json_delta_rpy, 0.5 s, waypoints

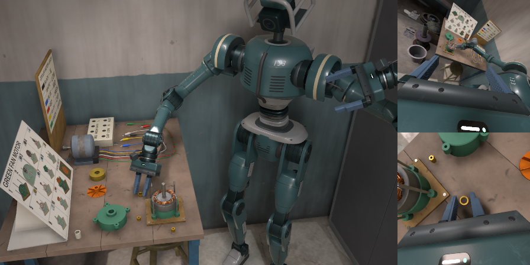R 600 -241 18, 56 15 -82, 26 -97 0, 29. L 346 343 505, 39 -81 -43, -72 -56 40, 110. Base. Camera 1396 634 973, -69 -51 -51, -60 80 0

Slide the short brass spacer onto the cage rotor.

{"right": {"position": {"x": 0.2, "y": 0.4, "z": -0.7}, "grip": 0.09}, "left": {"position": {"x": 0.1, "y": 0.1, "z": -0.1}}, "base": {"forward": 0.1, "left": 0.1, "turn_left": 0.0}}
